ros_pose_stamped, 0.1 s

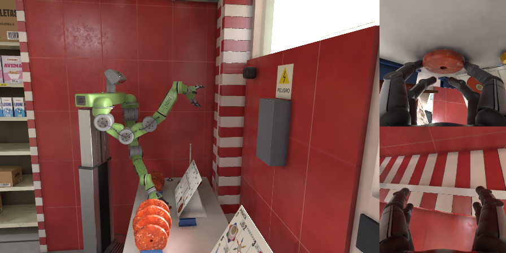R 647 178 773, 44 86 -26, 12 23 97, 126, tips 18 -74 147, 18 74 147, -18 74 147, -18 -74 147. L 486 -219 26, 59 -32 -74, 47 88 0, 74, tips 19 46 147, 18 -44 146, -18 -20 144, -18 19 143. Base. Camera 919 -1637 864, -18 97 -17, 98 19 1
right_pose: {position: {x: 0.6469, y: 0.1777, z: 0.7726}, orientation: {x: 0.189, y: 0.770, z: 0.592, w: 0.143}}
right_gripper: {position: 0.1261}
right_thumb: {thumb_x: 0.0184, thumb_y: -0.0739, thumb_z: 0.1467}
right_index: {index_x: 0.0184, index_y: 0.0737, index_z: 0.1467}
right_middle: {middle_x: -0.0184, middle_y: 0.0737, middle_z: 0.1467}
right_ring: {ring_x: -0.0184, ring_y: -0.0737, ring_z: 0.1467}
left_pose: {position: {x: 0.4864, y: -0.2185, z: 0.0261}, orientation: {x: 0.225, y: 0.906, z: -0.089, w: 0.348}}
left_gripper: {position: 0.0743}
left_thumb: {thumb_x: 0.0185, thumb_y: 0.0464, thumb_z: 0.1466}
left_index: {index_x: 0.0184, index_y: -0.0439, index_z: 0.1465}
left_middle: {middle_x: -0.0184, middle_y: -0.0204, middle_z: 0.1437}
left_ring: {ring_x: -0.0184, ring_y: 0.0190, ring_z: 0.1434}
base: {forward: 0.0000, left: 0.0000, turn_left: 0.000}

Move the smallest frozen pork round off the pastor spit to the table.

right_pose: {position: {x: 0.6472, y: 0.1778, z: 0.7725}, orientation: {x: 0.189, y: 0.770, z: 0.592, w: 0.143}}
right_thumb: {thumb_x: 0.0184, thumb_y: -0.0738, thumb_z: 0.1467}
right_index: {index_x: 0.0184, index_y: 0.0736, index_z: 0.1467}
right_middle: {middle_x: -0.0184, middle_y: 0.0736, middle_z: 0.1467}
right_ring: {ring_x: -0.0184, ring_y: -0.0736, ring_z: 0.1467}
left_pose: {position: {x: 0.4864, y: -0.2181, z: 0.0246}, orientation: {x: 0.226, y: 0.906, z: -0.087, w: 0.347}}
left_gripper: {position: 0.0761}
left_thumb: {thumb_x: 0.0184, thumb_y: 0.0475, thumb_z: 0.1466}
left_index: {index_x: 0.0184, index_y: -0.0454, index_z: 0.1465}
left_middle: {middle_x: -0.0184, middle_y: -0.0244, middle_z: 0.1446}
left_ring: {ring_x: -0.0184, ring_y: 0.0229, ring_z: 0.1438}
base: {forward: 0.0001, left: 0.0001, turn_left: 0.000}
